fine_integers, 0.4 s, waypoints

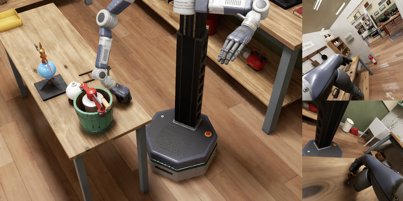R 347 -212 16, 0 -1 -100, -41 91 0, 25, tips 15 25 124, 23 67 125, 6 64 125, -10 40 66, -22 39 59. L 470 398 639, 46 -8 -88, -87 15 -47, 96, tips 15 12 123, 21 -106 124, 4 -106 125, -13 -107 122, -28 -104 102. Base. Camera 1650 742 1606, -61 -36 -71, -49 87 -2
34691,-21233,1568,6591,-30662,85,2542,1529,2520,12416,2336,6679,12518,624,6444,12545,-1007,4035,6614,-2152,3914,5942,46993,39782,63929,-17892,21305,-5307,9600,1510,1207,12306,2106,-10570,12422,400,-10624,12529,-1250,-10688,12155,-2812,-10441,10220,0,0,0

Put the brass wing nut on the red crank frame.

34729,-21186,1492,6593,-30660,91,1289,1536,3156,12419,2337,6036,12520,624,5638,12547,-1018,4083,6627,-2059,3914,5942,47050,39850,63895,-17901,21307,-5317,9600,1510,1207,12306,2106,-10570,12422,400,-10624,12529,-1251,-10688,12155,-2812,-10441,10220,-16,-29,-5
